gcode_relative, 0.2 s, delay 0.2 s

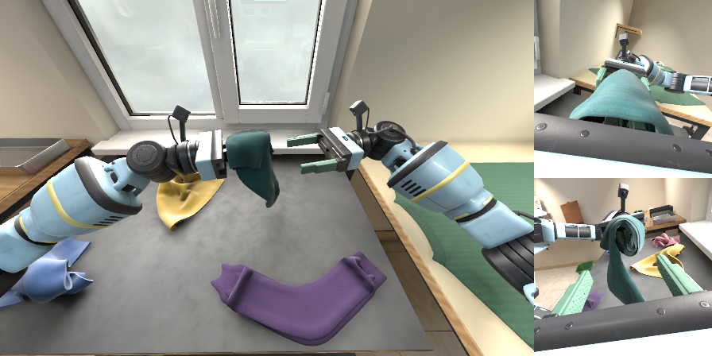R 571 -71 375, -19 98 -5, 98 19 0, 91. L 562 17 401, 20 -98 5, -98 -20 1, 4. Base. Head 0 43. Camera 242 0 609, 73 0 -68, 0 -100 0

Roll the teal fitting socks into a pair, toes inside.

T1 G91 G1 X0.1 Y-0.2 Z0.5 A0.3 B-0.2 C0.0 S91.3
T2 G91 G1 X0.0 Y0.0 Z0.0 A0.0 B0.0 C0.0 S4.9
